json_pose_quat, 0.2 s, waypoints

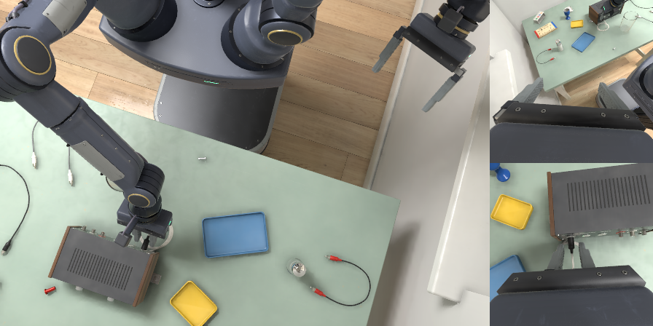R 580 7 63, 52 -4 -86, -7 -100 0, 28. L 161 449 315, 69 -26 -68, -51 -83 -20, 110. Base. Camera 494 221 1082, -14 -3 -99, -25 97 1
{"right": {"position": [0.580, 0.007, 0.063], "rotation": [0.011, 0.963, -0.031, 0.268], "gripper": 0.028}, "left": {"position": [0.161, 0.449, 0.315], "rotation": [0.016, 0.870, -0.287, 0.401], "gripper": 0.110}, "base": [0.000, 0.000, 0.000]}

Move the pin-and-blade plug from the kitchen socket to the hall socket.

{"right": {"position": [0.588, 0.006, 0.050], "rotation": [0.007, 0.977, -0.032, 0.209]}, "left": {"position": [0.160, 0.449, 0.315], "rotation": [0.015, 0.870, -0.287, 0.401]}}
